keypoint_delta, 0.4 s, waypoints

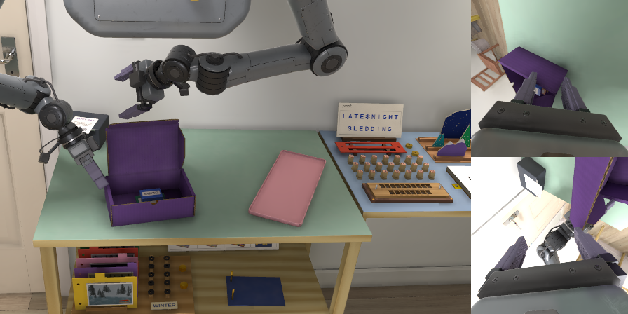R -238 577 1262, -71 61 36, 22 67 -70, 94. L -294 806 1210, 55 81 -19, -27 39 88, 50. Base. Camera 870, 4 50 86, 100 -8 0

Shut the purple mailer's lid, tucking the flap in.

R511532466503523492509505479 L502506497496500499495506507 B500500500
